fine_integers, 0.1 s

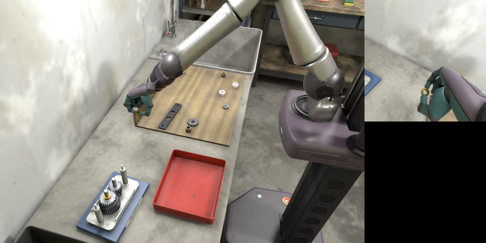R 649 94 1023, 3 16 -99, 99 -16 0, 7, tips 18 31 107, 18 61 108, 7 44 68, -10 41 60, -21 40 54. Base. Camera 357 810 1697, 13 -72 -68, -98 -20 1
64927,9434,102260,-23043,-19616,-1919,702,1810,3084,10669,1782,6147,10833,661,4424,6752,-1018,4093,6022,-2139,4048,5419,0,0,0

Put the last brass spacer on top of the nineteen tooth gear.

65268,15711,102877,-21125,-21422,-1810,394,1787,3233,10529,1830,5752,10671,661,4425,6711,-1041,4120,6016,-2067,3961,5382,-18,-2,0
